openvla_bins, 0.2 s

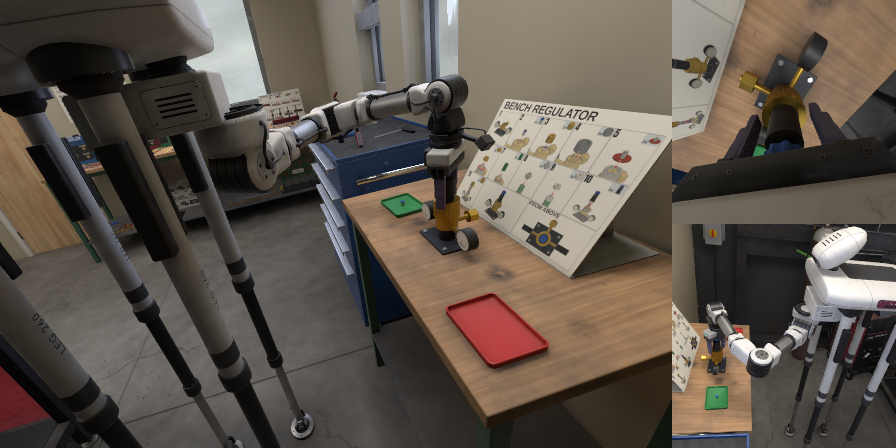R 256 -63 721, 17 87 46, -57 46 -68, 67. Base. Camera 1282, -17 -87 -46

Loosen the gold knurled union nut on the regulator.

128 128 128 128 127 128 63 128 128 128
